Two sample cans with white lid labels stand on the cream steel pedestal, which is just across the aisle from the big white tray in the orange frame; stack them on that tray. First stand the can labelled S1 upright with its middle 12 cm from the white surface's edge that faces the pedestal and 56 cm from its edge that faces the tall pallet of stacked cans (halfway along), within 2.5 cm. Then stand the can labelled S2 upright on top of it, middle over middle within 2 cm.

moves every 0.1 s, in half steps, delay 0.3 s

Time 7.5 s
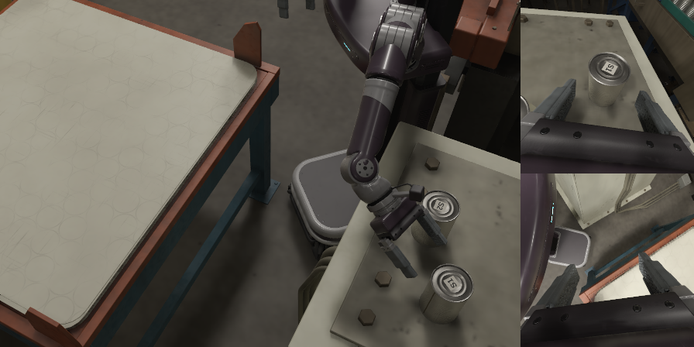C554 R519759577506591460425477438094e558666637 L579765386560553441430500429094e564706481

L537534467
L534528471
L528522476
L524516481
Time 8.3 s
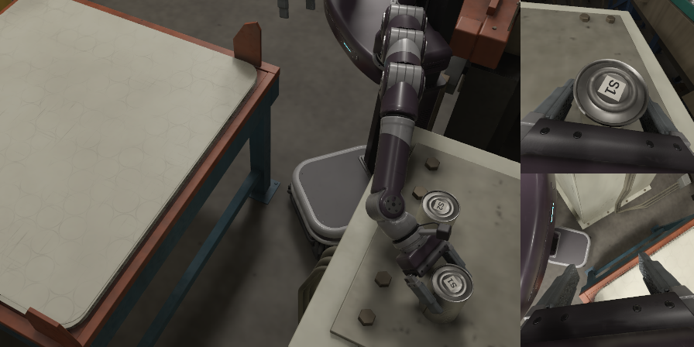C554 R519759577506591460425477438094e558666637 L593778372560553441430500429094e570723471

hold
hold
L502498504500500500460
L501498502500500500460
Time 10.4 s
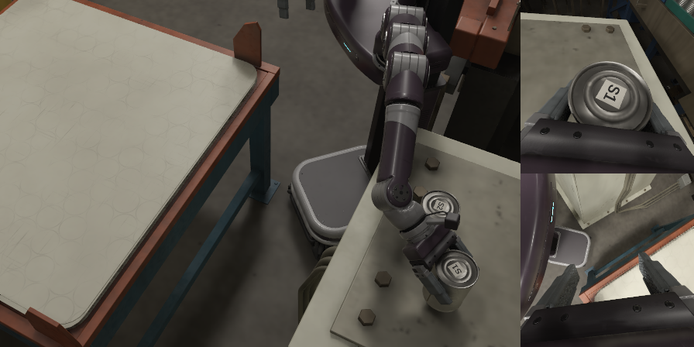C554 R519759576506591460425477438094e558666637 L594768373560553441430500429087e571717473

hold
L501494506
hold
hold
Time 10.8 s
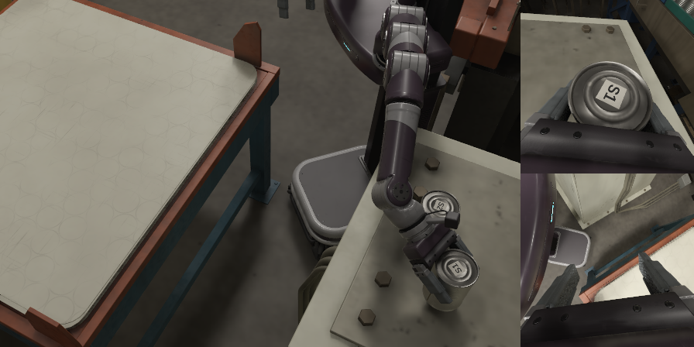C554 R519759576506591460425477438094e558666637 L594768374560553441430500429087e571716473

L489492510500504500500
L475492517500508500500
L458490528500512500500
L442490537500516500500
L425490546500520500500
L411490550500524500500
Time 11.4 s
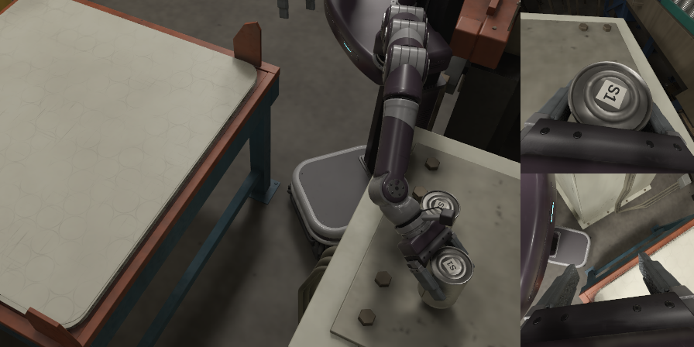C554 R519759576506591460425477438094e558666637 L590768375558553438427500432087e570713475

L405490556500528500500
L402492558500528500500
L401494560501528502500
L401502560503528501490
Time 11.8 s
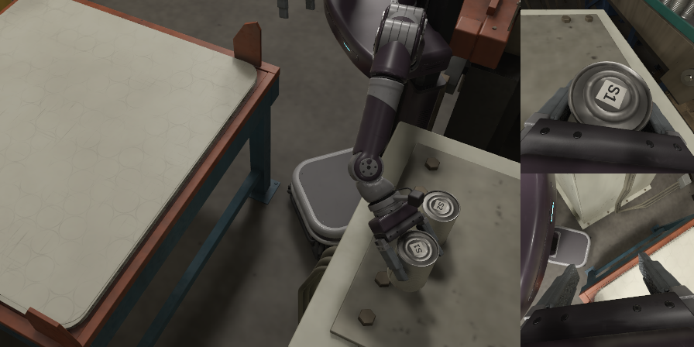C554 R519759577506591460425477438094e558666637 L573767385547553429416500445087e565703483

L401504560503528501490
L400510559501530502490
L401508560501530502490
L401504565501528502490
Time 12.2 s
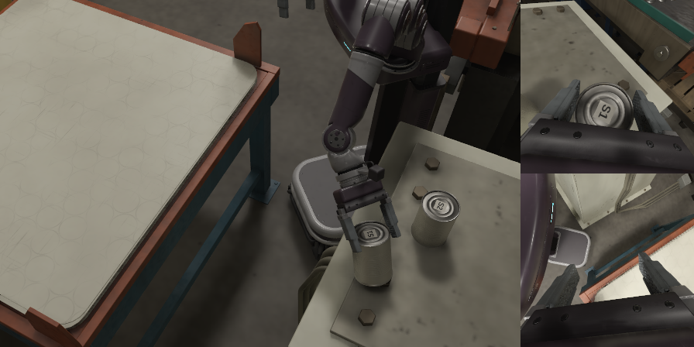C554 R519759577506591460425477438094e558666637 L552765397531553421407500464082e559694492

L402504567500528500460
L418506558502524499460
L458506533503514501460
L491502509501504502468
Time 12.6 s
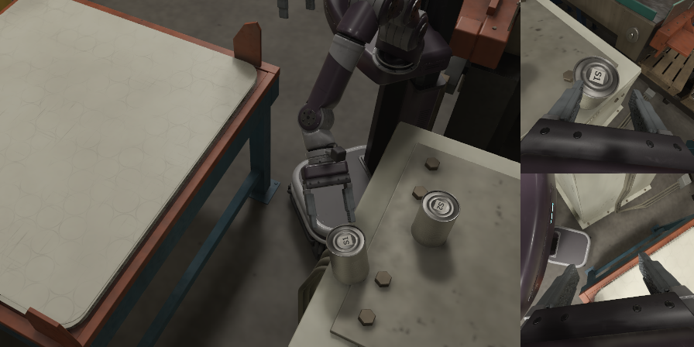C554 R519759577506591460425477438094e558666637 L530766410513552416401500485067e554691501

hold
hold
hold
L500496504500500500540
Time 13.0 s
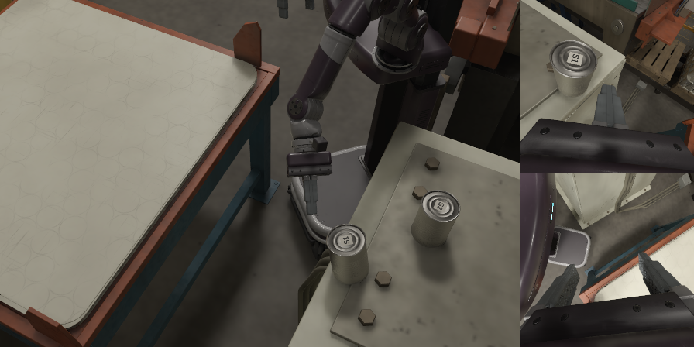C554 R518759577506591460425477438094e558666637 L522767416505553415400500494000e551690505

L503490510498502496540
L507484514496504493540
L518482518496508488540
L532482517496510484540
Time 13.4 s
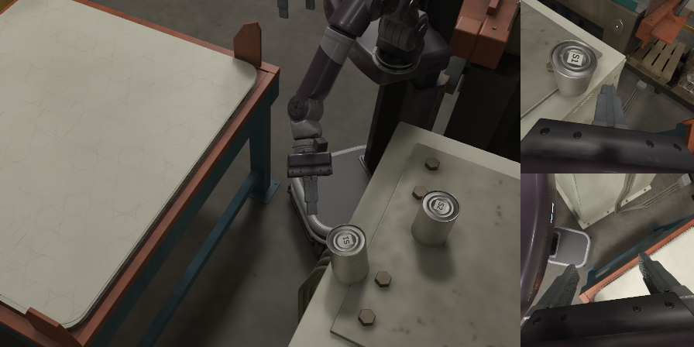C554 R518759577506591460425477438094e558666637 L522767416505553415400500494013e551690505

L548486511493510483526
L559494505494510485500
L556500500496508488500
L546502498497506490500
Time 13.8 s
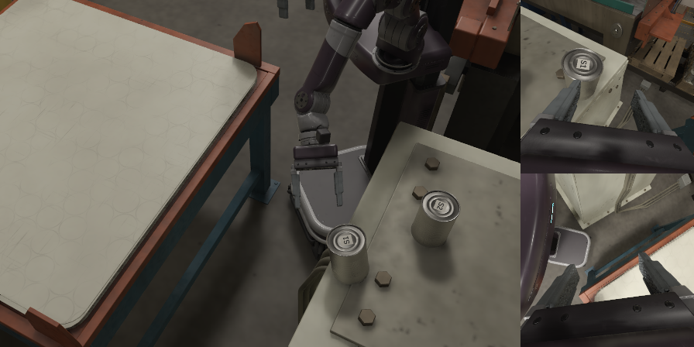C554 R518759577506591460425477438094e558666637 L526764419505549413400510500093e553687507

L533502499
L522502500498500496500
L512500501
hold
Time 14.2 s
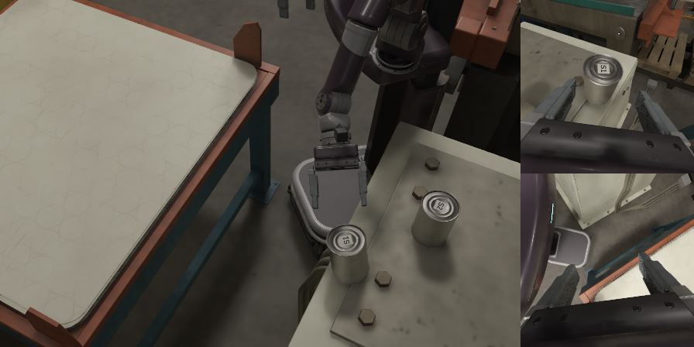C554 R519759577506591460425477438094e558666637 L537764418504547412402518506094e559685508

L501498502500500500500
hold
L501498502
L503504492
L502514478
L504526464
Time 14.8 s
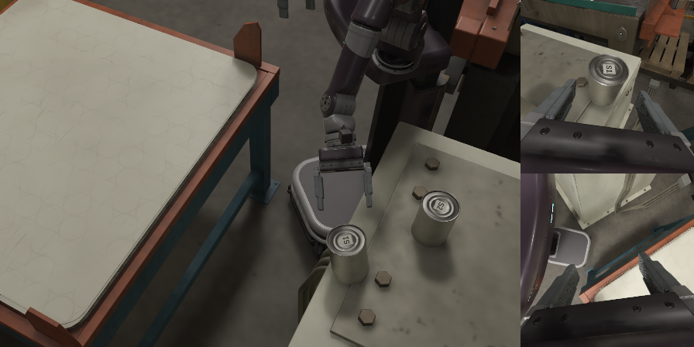C554 R519759577506591460425477438094e558666637 L539765418504546411402519506094e561685507

L505534453
L505534448
L504532451
L504526455500502500500
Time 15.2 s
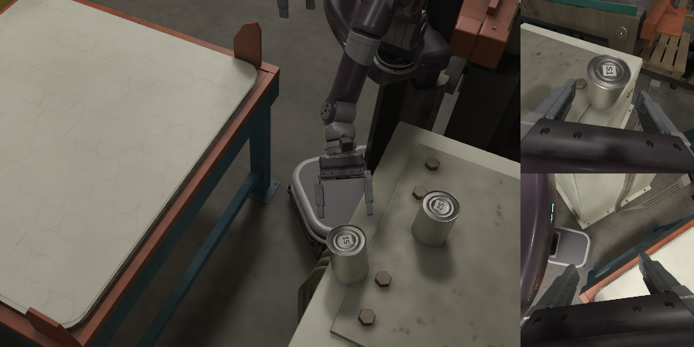C554 R519759577506591460425477438094e558666637 L540768413504546412402519505094e560688503

L505520461
L504514469500500500500
L501512475
L501508484
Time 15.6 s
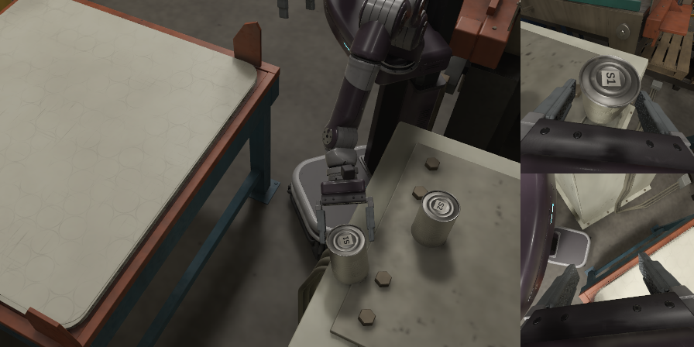C554 R519759576506591460425477438094e558666637 L540776401504547412402519506094e559697494

L502504490
hold
hold
L501496502500500500460
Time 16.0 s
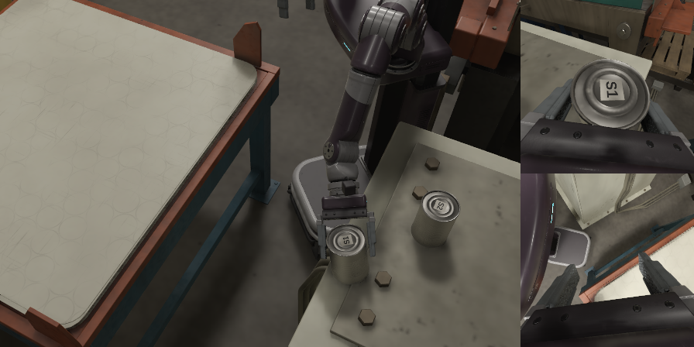C554 R519759577506591460425477438094e558666637 L541779395504547412402520506094e558701490

L501496502500500500460
L501496502498500501460
L501496502498500501490
L501496502500500500490
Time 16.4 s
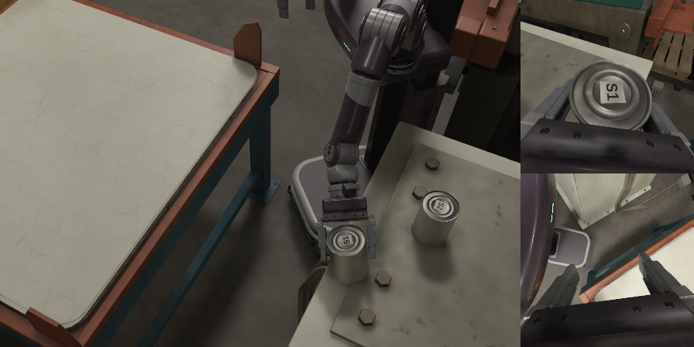C554 R519759577506591460425477438094e558666637 L541780394504547412402520506087e558702489

L502486504501500502490
L502474504501500506500
L499460503502500512500
L498456505505500518500
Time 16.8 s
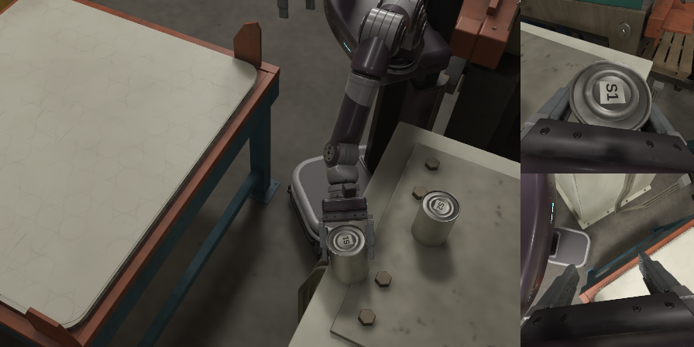C554 R519759577506591460425477438094e558666637 L541780394504547412402520506087e558702489

L499452507506500520500
L501458506507500517500
L502468504505500513500
L501478502502500508500
